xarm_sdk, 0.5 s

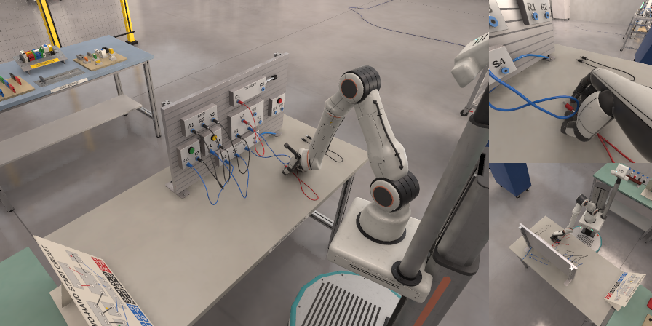R 548 -266 6, 54 1 -84, 1 -100 -1, 11, tips 24 43 155, 25 90 156, 9 62 105, -14 57 93, -30 55 84. Base. Camera 43 970 1093, 40 -67 -63, -85 -52 1
arm.set_servo_cartesian([548.2, -265.6, 5.7, -179.5, -32.8, 0.1])
arm.set_gripper_position(71)
arm.move_thumb(23.9, 43.3, 155.1)
arm.move_index(24.8, 90.2, 156.1)
arm.move_middle(8.6, 61.9, 105.1)
arm.move_ring(-14.0, 56.5, 93.4)
arm.move_little(-30.0, 55.4, 84.3)
base.move(0.0, 0.0, 0.0)

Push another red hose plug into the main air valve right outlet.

arm.set_servo_cartesian([548.2, -265.3, -3.7, -179.6, -32.9, 0.2])
arm.set_gripper_position(72)
arm.move_thumb(24.0, 43.2, 155.0)
arm.move_index(25.3, 89.8, 156.6)
arm.move_middle(8.4, 61.5, 104.8)
arm.move_ring(-14.0, 56.6, 93.1)
arm.move_little(-30.4, 55.5, 84.2)
base.move(-0.1, -0.1, 0.0)
